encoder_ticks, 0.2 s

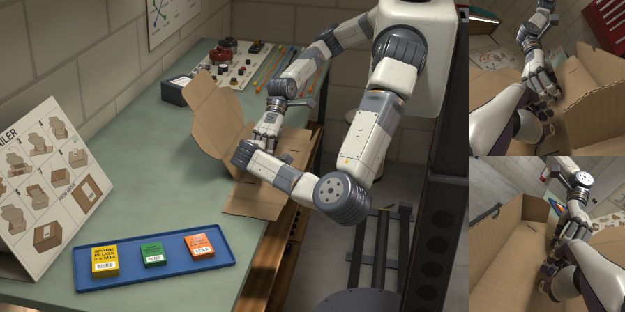R joints 52 41 -89 110 -110 31 159, 396 -4 860, 3 19 -98, 12 97 19, 11, tips 15 34 124, 22 60 126, 4 60 125, -12 60 122, -28 62 109. L joints 15 45 -41 105 -82 47 114, 412 85 870, 6 -42 -91, -13 90 -42, 10, tips 15 -35 125, 21 -59 126, 4 -59 126, -13 -59 121, -27 -61 109. Torso joints 774. Base. Camera 100 1541 1704, 22 -85 -47, -97 -26 1
2639,2518,1039,3296,797,2402,3860,11,15,34,124,22,60,126,4,60,125,-12,60,122,-28,62,109,2220,2559,1577,3248,1109,2580,3342,10,15,-35,125,21,-59,126,4,-59,126,-13,-59,121,-27,-61,109,774,0,0,2048

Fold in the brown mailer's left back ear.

2631,2515,1033,3281,806,2391,3843,23,14,23,126,22,60,126,4,60,125,-12,60,122,-28,62,109,2220,2555,1575,3245,1101,2571,3348,9,15,-35,125,21,-59,126,4,-59,125,-13,-60,122,-27,-62,109,773,0,0,2048
